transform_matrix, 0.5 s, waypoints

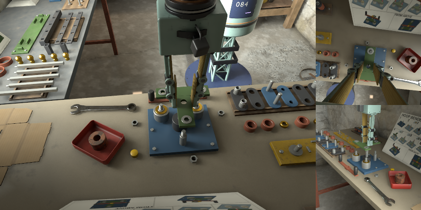R 805 -398 152, 0 0 -100, -3 -100 0, 39. Camera 1179 -469 562, -65 0 -76, 6 100 -5
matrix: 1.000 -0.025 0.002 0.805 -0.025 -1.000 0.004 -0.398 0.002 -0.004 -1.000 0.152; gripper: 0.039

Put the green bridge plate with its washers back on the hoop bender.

matrix: 1.000 0.002 -0.007 0.801 0.002 -1.000 0.000 -0.404 -0.007 0.000 -1.000 0.127; gripper: 0.001
